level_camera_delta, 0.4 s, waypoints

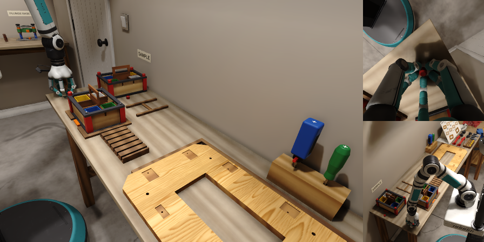R -571 469 1014, 0 100 0, 77 0 64, 24, tips 0 -20 146, 19 -6 147, 12 16 147, -12 16 146, -19 -6 146. Base. Camera 484, 3 51 86, 100 -7 0

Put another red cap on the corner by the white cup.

R500501499500500500493t500504500i496501500m497497500r503497500l504501500 B500500500
